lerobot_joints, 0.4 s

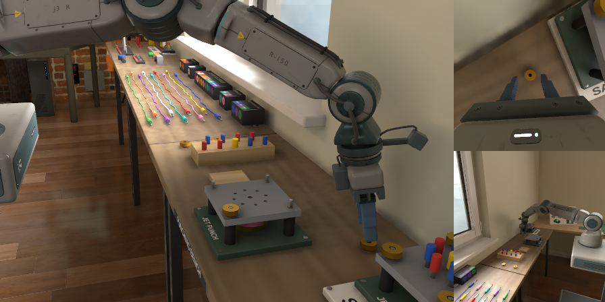R joints 12 75 -32 48 39 53 -19, 738 -298 45, 19 -7 -98, -36 -93 0, 48. Torso joints 528. Base. Camera 327 -883 428, 25 90 -35, 96 -26 2
{"j1.pos": 11.7, "j2.pos": 74.7, "j3.pos": -32.2, "j4.pos": 48.3, "j5.pos": 38.8, "j6.pos": 53.2, "j7.pos": -19.0, "grip.pos": 44, "t1.pos": 528.0, "forward.pos": 0.0, "left.pos": 0.0, "turn_left.pos": 0.0}

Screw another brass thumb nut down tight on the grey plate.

{"j1.pos": 12.7, "j2.pos": 75.5, "j3.pos": -31.1, "j4.pos": 46.5, "j5.pos": 38.6, "j6.pos": 53.3, "j7.pos": -21.9, "grip.pos": 44, "t1.pos": 528.1, "forward.pos": 0.0, "left.pos": 0.0, "turn_left.pos": 0.0}
